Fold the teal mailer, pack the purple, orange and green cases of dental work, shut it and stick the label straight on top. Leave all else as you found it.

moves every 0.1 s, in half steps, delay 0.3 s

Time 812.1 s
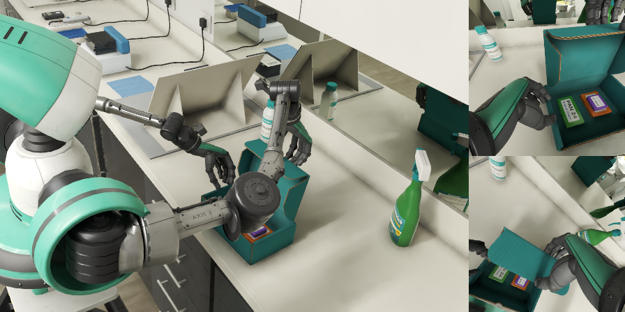C535 R544682506472594481577534554054t515507624i521576625m504577625r487577621l472573609e519648421 L507714519531582453425491435031t515477625i521431625m504430625r488429621l473428609e390662546

L499532498t498499500i499497501
Li499497501
Lt497500500i498497501
Rt503519499r500499500 Li498496501
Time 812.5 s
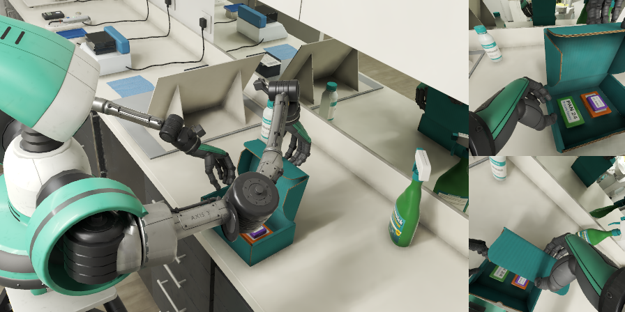C535 R543682505472594481577534554054t515507624i521576625m504577625r487577621l472573609e519648421 L507715519532582453424492435031t517476624i522432625m504430625r488429621l473428609e390662546

Lt496499499
Li498495501
Lt495499500
Li498494502
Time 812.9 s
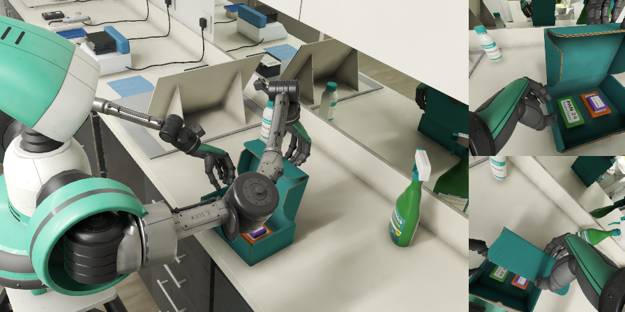C535 R543682505472594481577534554054t515507624i521576625m504577625r487577621l472573609e519648421 L507714519533582453424493435031t517477624i522432625m504430625r488429621l473428609e390663546

hold
R501512494497500502500 Li498494502
R490520475493496507500 Lt495499500
R477526460495494503500 Li498493501
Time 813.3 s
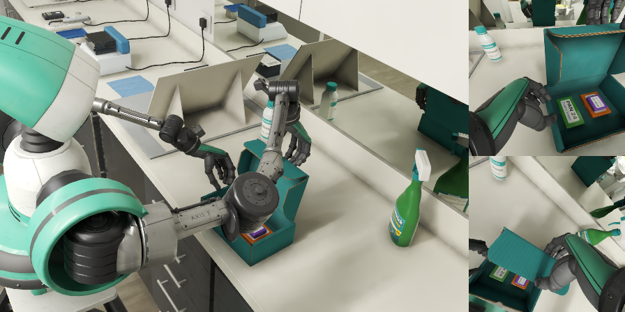C535 R543682505472594481577534554054t515507624i521576625m504577625r487577621l472573609e519648421 L507714519533582453424493435031t516477624i521432625m504430625r488429621l473428609e390663546

R469524458509498484500t499521498 Lt494498500i498492501
R466522460521500471500t496527497i499490499m500495499
R463526460525500466500t494529496i499489498m500494499r501499500e523536409 Li498492501
R463534460526500463500t493526497 Li498492501
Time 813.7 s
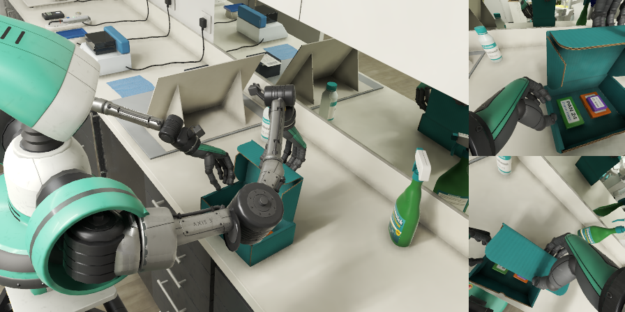C535 R538684500473594480575534556055t521506625i521576625m504577625r487577621l472573609e521651417 L507714519533581453424493435031t516477624i521432625m504430625r488429621l473428609e390663546

R463540460526500463500t492524497m500495499l501498500 L501532502t493500499
R467546462524502464500t492522497i500490499
R471552464524502464500t491521497i500491499
R472556466526500463500t490521497
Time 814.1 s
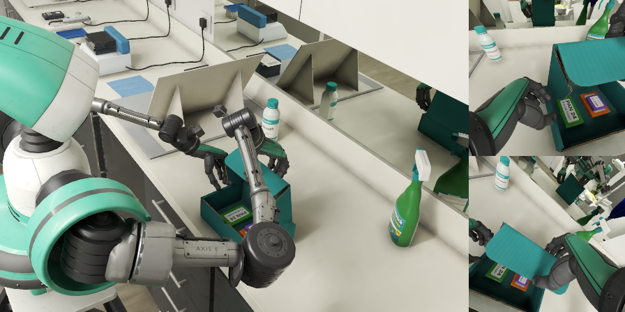C535 R529687493502600501580498560053t521508625i521576625m504576625r488577621l472573609e525659398 L507714519533581452424493435030t516475625i521431625m504430625r488429621l473428609e390663546

R471552472527500462500t502509499i499491499m500494500r500499500 Li498492502
R474556476527500462500t504500501i499494500m500496501e482538464 Li499491502
R479560480529500461500t505500501e480538470
R481560484527500465500t504500500m500499500e479540480
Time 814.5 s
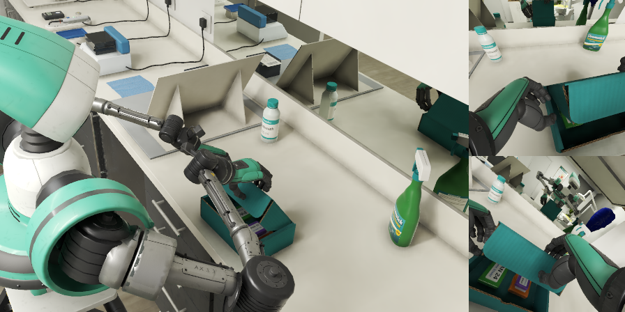C535 R522695487530593522574463556035t513522623i522572625m504573624r488576621l473571609e524667385 L507714519533582453424493435031t515476624i520431625m504430625r488429621l473428609e390663546

R490552492515500480500t503501500i500499500 Lt493500500i499490502
R498540501502500499500t502500500m500501500
R500520507485500520500t501500500 Lt493500500
R498502508473500538500i500501500l499500500 L501530502
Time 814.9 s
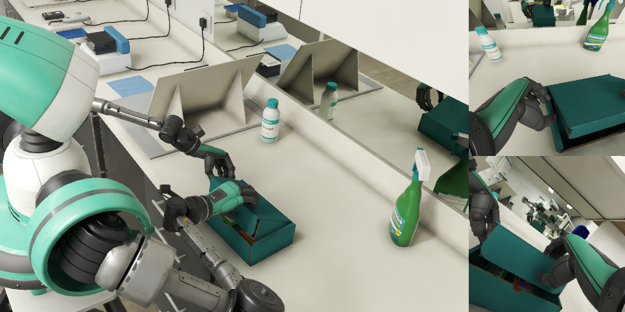C535 R517706482553575539560434545036t515518624i521568625m504569625r488575621l473571609e520675379 L507714519534582453425493435031t515476624i520431625m504430625r488429621l473428609e390663546

R498496508467500544500t501502500e514476517 L501518502i500489501
R499498506466500545500t499501500i500499500 L498498504495500506500
R499502503467500544500i500509500m500508500r499503500l500508500 L491464516483502504500e486470507
R498508501471500539500i500510500m501509500 L484432526474502501500t503500500
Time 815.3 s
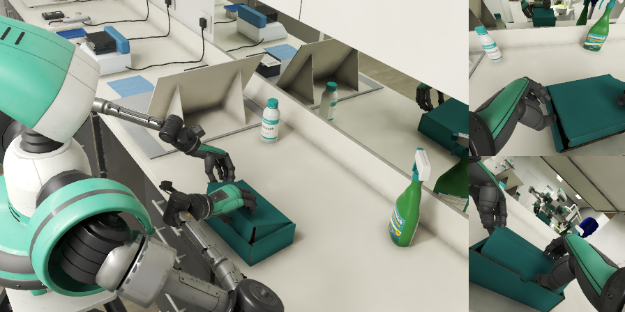C535 R515708482539588529570452552040t516516624i521570625m504571625r488575621l473571609e520676379 L507714519533582453425493435030t515476624i520432625m504430625r488429621l473428609e390663546

R497506499483498524500m501509500l500507500 L485446520t506500500i500505499
Ri500502500m501505500r500501500l500503500 L492480506494502499500i501509499
Ri500499500
Ri500498500m500500501
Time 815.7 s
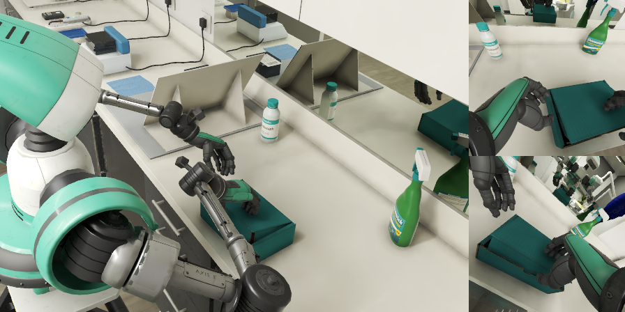C535 R514710482511599507580487559047t515516624i521578625m504578625r487578621l472578609e522672384 L505705523531576443425484436035t511476624i520421626m504430625r488429621l473428609e387658547

R500500500m499498500
Ri500498500m499496500 L503502501501500497500
R496502498i500498500 L504502499499498496500
R496508498492500510500m500496500 L487480513491500497500
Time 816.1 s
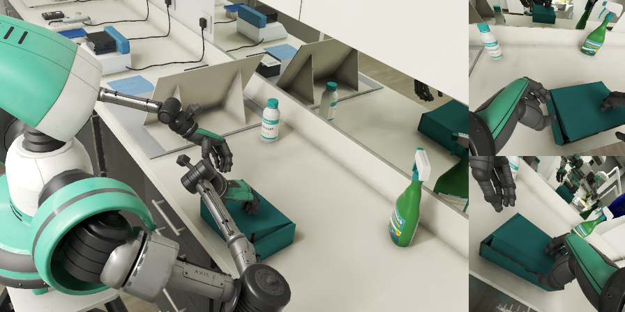C535 R514710482509599507579489560049t515516624i521579625m505582625r487578621l472580609e522672384 L504704523531576442424483437031t515476624i521430625m504430625r488429621l473428609e386657547

R499516498483500524500m500496500 L463450535477502499500
R500520500481500525500m500496500 L456440542473502496500
R498520501486500519500i500501500 L462448536476502497500
R498514501492500510500 L478470520484502499500
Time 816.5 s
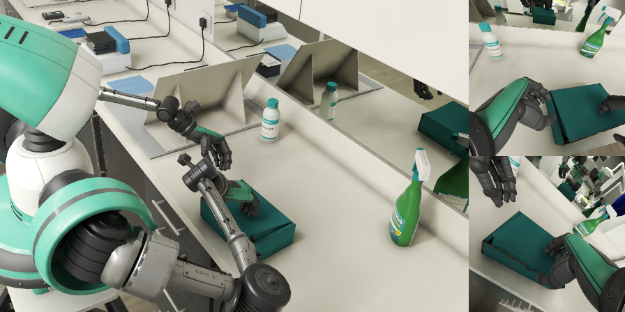C535 R513711482504600503580495560047t515516624i521577626m504579625r487578621l472580609e522672385 L503701524532572439424482438031t515476624i521430625m504430625r488429621l473428609e384656547

Rm500501500 L492488506
Rm500502500
R502502499
hold
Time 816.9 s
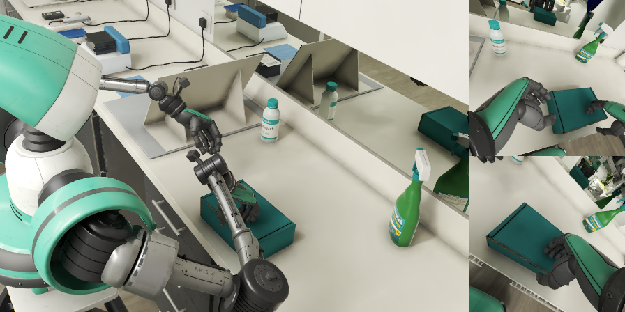C535 R513714482492599494579510560046t515516624i521578625m504576625r487578621l472580609e522672387 L496692530533562429423474442031t515476624i521430625m504430625r488429621l473428609e376651546

hold
hold
L498500497
hold
hold
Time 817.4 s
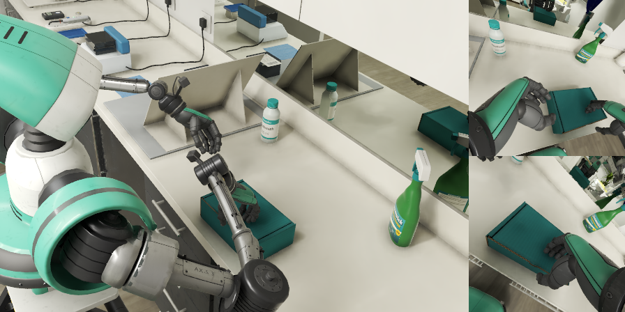C535 R513714481492600494579510560046t515516624i521578625m504578625r487578621l472580609e522672387 L496692530533562429423474442031t515476624i521430625m504430625r488429621l473428609e375651546

hold
Ri499500500
Le501516497
Le499526496
Le498530494
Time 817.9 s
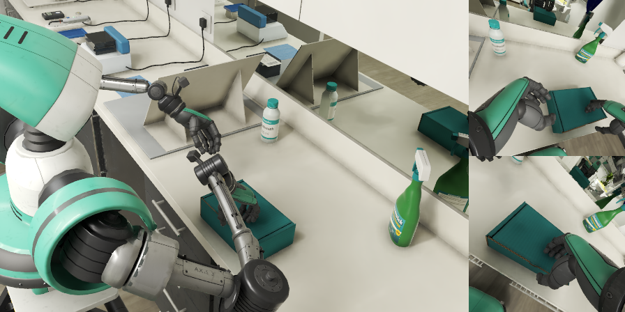C535 R513714481492600494579510560046t515516624i521578625m504578625r487578621l472580609e522672387 L495692530533562429423474442031t515476624i521430625m504430625r488429621l473428609e375651546

Le500534493
Le503540491
Ri501500500 Le502542489
Le505544487
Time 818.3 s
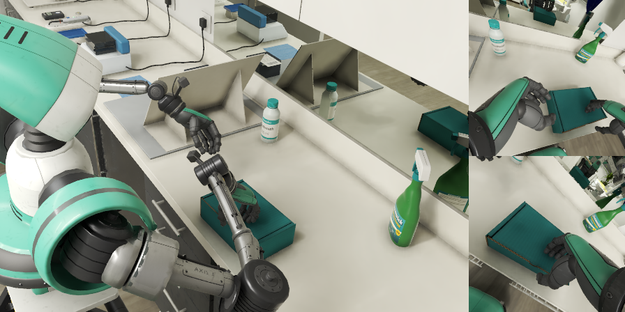C535 R513714481492599494579510560046t515516624i520578625m504578625r487578621l472580609e522672387 L495692530533562429423474442031t515476624i521430625m504430625r488429621l473428609e375655545

Le509550484
Le511556480
Le515562475
Le520566469
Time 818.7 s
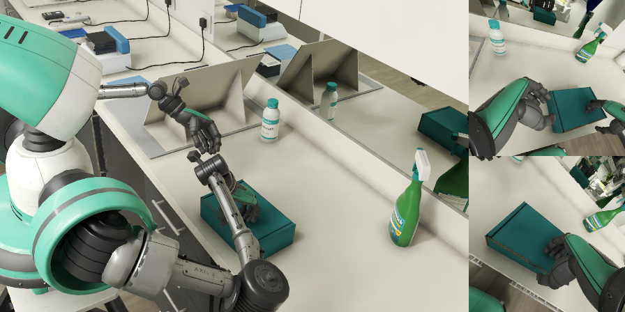C535 R513714481492599494580510560046t515516624i521577625m504578625r487578621l472580609e522672387 L495692530533562429423474442031t515476624i521430625m504430625r488429621l473428609e375664543

Le527568465
Le532568461
Le533560460
hold
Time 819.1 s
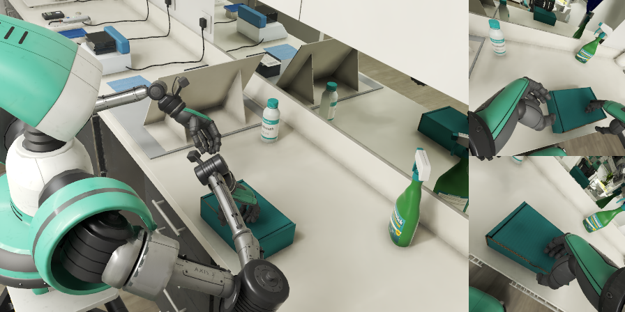C535 R513714481492599494580510560046t515516624i521578625m504578625r487578621l472580609e522672387 L495692530533562429423474442031t515476624i521430625m504430625r488429621l473428609e378678537

hold
hold
hold
Lt500501500i499499500
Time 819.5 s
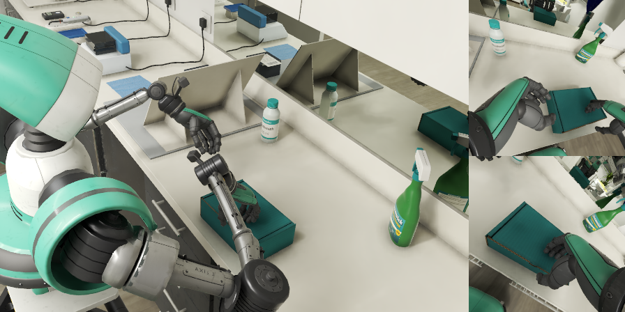C535 R513714481492599494579510560046t515516624i521578625m504578625r487578621l472580609e522672388 L496692530533562429423474442031t515476624i521430625m504430625r488429621l473428609e383689530

Lt500508502i499491502m500509495r500504498
Lt500520502i497478502m501521480r501520487l502512496
Ri499500500 Lt500530500i495471499m501524463r502528470l505527483
Lt501528497i495475496m501515461r502525454l506533461
Li498485496m500506474r502511460l504520460
Li499494498m501502489l501506470
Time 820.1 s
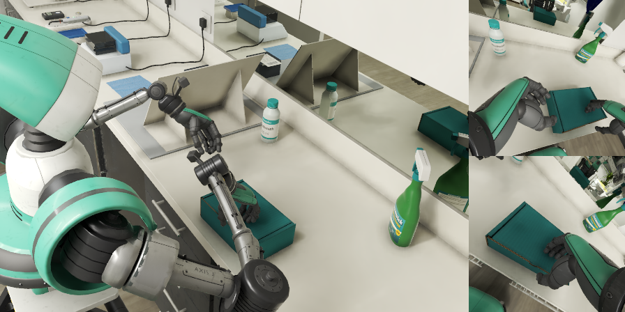C535 R513714481492599494579510560046t515516624i521578625m504578625r487578621l472580609e522672387 L496692530533562429423474442039t514484626i520420628m505440618r488436618l473431609e384689530

Lt500503499m501501493r500499492l500499487
Lr500500498
Lr500500498l500499497
Ri501501500 Lr500500499
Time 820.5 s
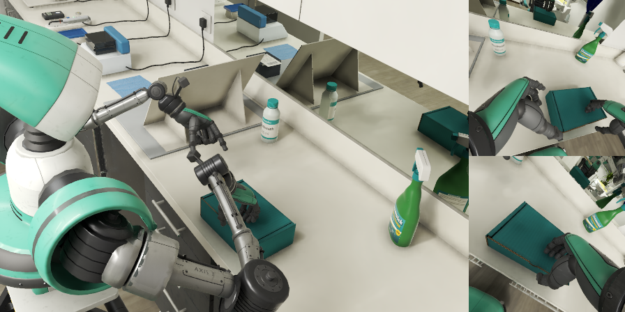C535 R513714481492599494579510560046t515516624i520577625m504578625r487578621l472580609e522672387 L495692530533562429423474442071t515511623i516395624m505456579r490460569l479462566e384689530

Ll500500499
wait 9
Ri499500500
hold
hold
hold
hold
hold
Ri501499500
Ri501499501
hold
hold
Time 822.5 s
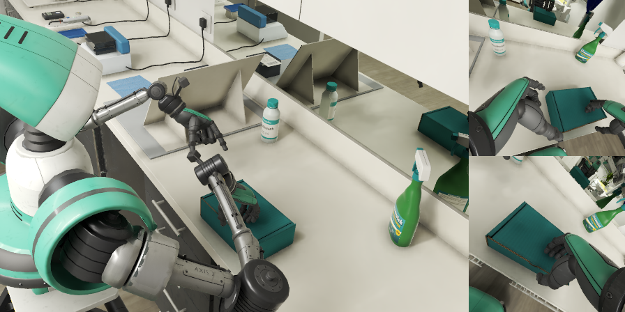C535 R513714481492599494580510560046t515516624i521577626m504578625r487578621l472580609e522672387 L496692530533562429423474442072t515512623i516395624m506456574r490460566l478461560e384689530

hold
hold
Ri500500499
hold
R500500500i500501499
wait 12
R508460497t500504500i500496500m500496500r500496500l500496500 L484454530523494501500t500491502i499510502
R522426493500498500500t500509500i500491500m500491500r500491500l500490500 L467410559543490502500t500485502i499515502e487454533
R548438482498486501500t500511500i500489500m500489500r500489500l500489500 L463394569549488500500t500484501i500516501e486444536
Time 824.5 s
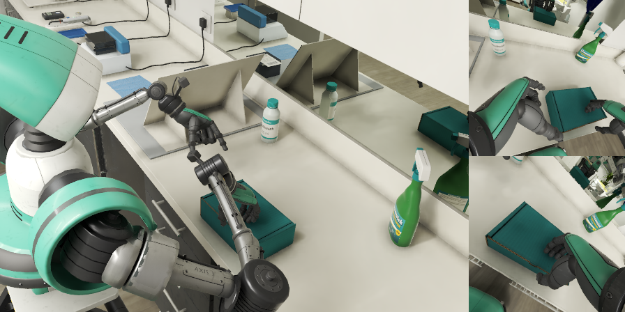C535 R513714481492599494579510560047t515516624i521578625m504578625r487578621l472580609e522672388 L496692530533562429423474442072t515512623i516395624m506456574r490460566l478461560e384689530

R573470469497472502500t501504500i500499500m500499500r500495500l500496500 L463398569549486500500t500488500i500512500
R589488461498466501500t501515497i499494499m500497499r500496500l500497500 L459404572550486499500t500490500i500511500
R593496458498464501500t500502500i500497500m500497500 L452414574550488499500t500488500i500512500
R589498461498464501500t500507498i500495499m500496499 L439432581549488500500t500488500i500512500
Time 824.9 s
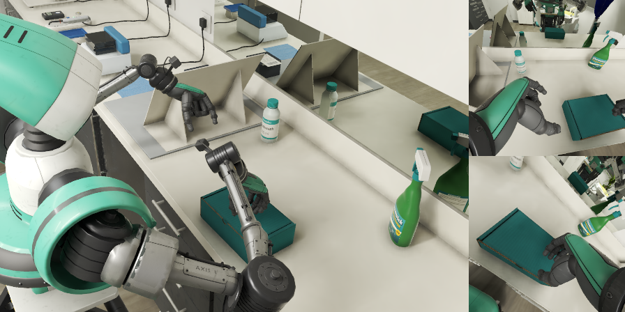C535 R520703479492599492575511565029t515525624i521569625m504568625r487569621l472570609e524667385 L489675543537580452428493431048t515497625i515411626m506456574r490460566l479461560e381681536

R587496465498464501500t501515495i500490498m500493499 L428450586549486500500t500490500i500507500
R586494463498464501500t500499500i500501500m501500500 L422464585549488500500t500492500i500506500
R587494460498464501500t501505499i500498500m500498500 L421472586549488500500t500498499i500506499
R585496458497464499500t499488504i500505502m500502501 L424476584549488500500t501488497i502517496m500500497r500500498l500500498
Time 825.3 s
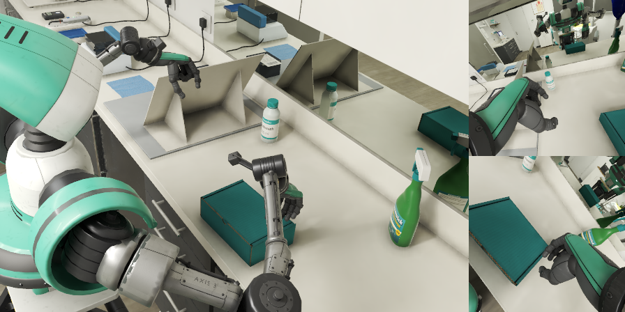C535 R540702470493599488554513583018t515532623i521565624m504566625r487566621l472569609e524663372 L477658562541591489435520426028t515484625i515425626m506456574r490460566l479461560e373669540

R585496458497464499500 L429480580546486503500t500500499i500501500m499500500r499500500l501500500
R583496462497464502500e506486513 L439486566537488501500t501492499i501506499m500500499r500500499l500500499
R579496463497466502500 L453490552529492500500t499504502i499492502m500500502r500500501l500500501
R568498468497470499500 L474496530516496501500
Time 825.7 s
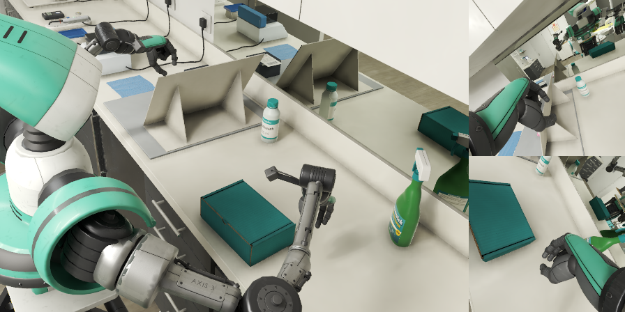C535 R559701461496599485530515594016t515533623i521564625m504565625r487566621l472569609e524660368 L460652582540588526442546433013t516474623i516437624m506457573r490460565l478461559e364674534

R552498477499476498500 L491500511506498501500t499504501m500500501
R530498487 L498500501
R508500494500496500500
hold
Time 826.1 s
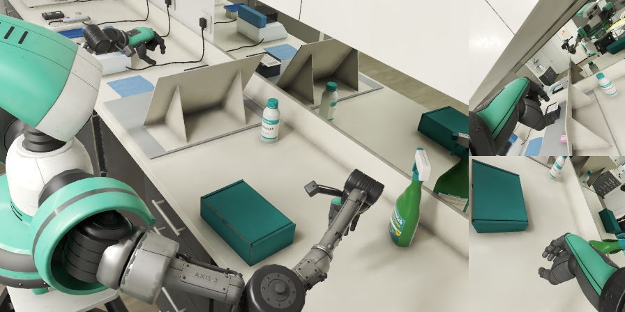C535 R575701454498599483507517598022t515528625i521566626m504565625r487566621l472569609e526658372 L452650592538582543445557439018t515477625i516431625m506457574r490460566l478461559e362679529

hold
hold
hold
R499498498
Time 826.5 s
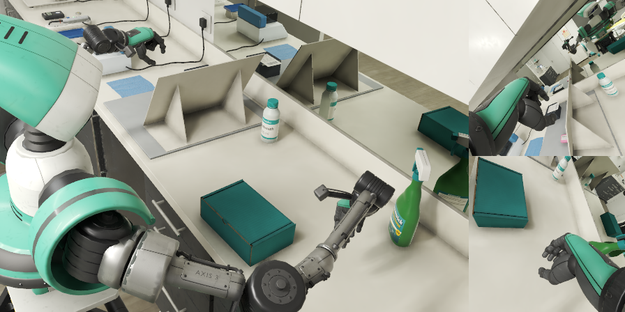C535 R578701453499599483503517598022t515528625i521566626m504565625r487566621l472569609e526657374 L452650592538582543445557439019t515477624i515430625m506457574r490460566l478461560e362680529

L502498499
hold
hold
hold
L500500500 B500502499
